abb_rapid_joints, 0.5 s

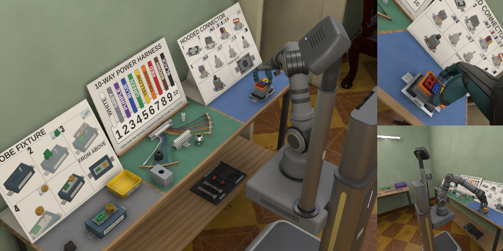R joints 14 16 -40 109 57 48 -88, 406 -272 64, 1 -1 -100, 100 1 1, 42, tips 13 11 105, 18 64 105, 3 65 105. Torso joints 416. Base. Camera -544 1335 1372, 50 -58 -64, -77 -63 -2
MoveAbsJ [13.8,15.8,-40.4,109.2,57.0,47.8,-88.1], vmax, fine, tool0;
g_MoveTo 41.6;
Set_thumb [12.6,10.5,104.6];
Set_index [18.0,64.4,105.4];
Set_middle [3.4,64.9,105.4];
Set_torso [415.5];
Set_base [0.0,0.0,0.0];

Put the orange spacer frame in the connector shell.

MoveAbsJ [14.3,16.7,-39.8,109.4,58.4,47.2,-89.3], vmax, fine, tool0;
g_MoveTo 26.7;
Set_thumb [13.4,21.8,103.3];
Set_index [17.8,57.5,104.5];
Set_middle [3.4,61.4,104.7];
Set_base [0.0,-0.2,0.0];
